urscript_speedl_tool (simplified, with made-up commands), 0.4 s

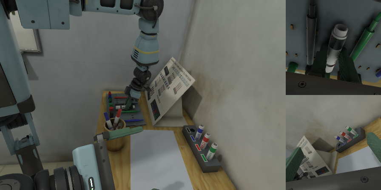R 29 258 196, 85 10 52, 34 65 -68, 110. L -42 478 705, -33 94 -7, 22 0 -98, 20. Base. Camera 503, 5 49 87, 99 -11 0

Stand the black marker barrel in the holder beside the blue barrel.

right: speedl(in_tool([0.000, 0.000, 0.000, 0.00, 0.00, 0.00]), a=5)
right: rq_move(0)
left: speedl(in_tool([-0.012, 0.000, -0.033, 0.00, 0.00, 0.00]), a=5)
left: rq_move(255)
set_base([0.000, 0.000, 0.000])
